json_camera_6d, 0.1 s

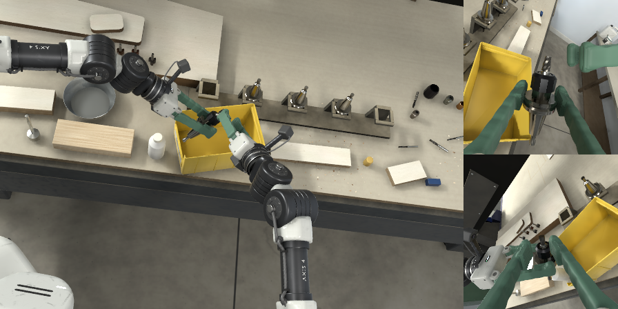R -5 -83 1261, -35 -58 74, 63 44 64, 28. L -61 -78 1322, 72 45 53, 11 68 -72, 44. Camera 1397, 18 -41 -89
{"right": {"position": [-0.005, -0.083, 1.261], "rotation": [0.692, -0.690, -0.212, 0.632, 0.435, 0.642], "gripper": 0.028}, "left": {"position": [-0.061, -0.078, 1.322], "rotation": [0.684, -0.579, -0.443, 0.111, 0.683, -0.722], "gripper": 0.044}}

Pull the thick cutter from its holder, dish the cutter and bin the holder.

{"right": {"position": [-0.006, -0.083, 1.262], "rotation": [0.692, -0.690, -0.213, 0.632, 0.436, 0.641], "gripper": 0.028}, "left": {"position": [-0.062, -0.080, 1.321], "rotation": [0.685, -0.579, -0.442, 0.112, 0.683, -0.722], "gripper": 0.034}}
